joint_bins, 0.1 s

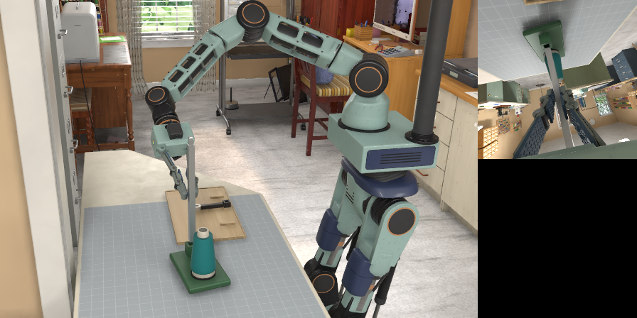R joints 25 65 45 81 24 56 -114, 572 258 181, -14 86 -50, -99 -17 -1, 13. Torso joints 442. Base. Camera 715 1489 791, -19 -90 -39, -98 20 2

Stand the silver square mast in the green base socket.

127 129 125 128 130 128 125 0 128 128 128 128
